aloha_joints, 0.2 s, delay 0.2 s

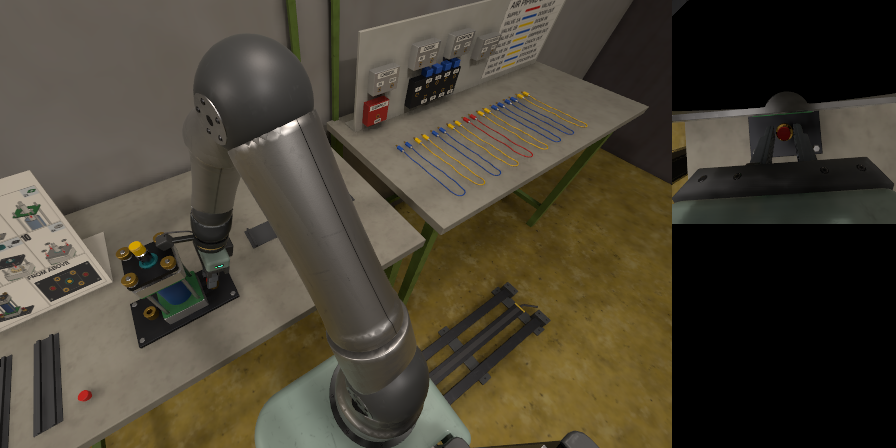R joints -10 27 6 122 34 30 -105, 448 188 46, 0 34 -94, 100 1 0, 26. Torso joints 533. Base. Camera -3 110 679, 53 -33 -78, -53 -85 0
[-0.172, 0.472, 0.111, 2.132, 0.600, 0.526, -1.837, 0.24, 0.533, 0.000, 0.000, 0.000]

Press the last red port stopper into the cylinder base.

[-0.168, 0.409, 0.096, 2.145, 0.574, 0.577, -1.813, 0.24, 0.533, 0.000, 0.000, 0.000]
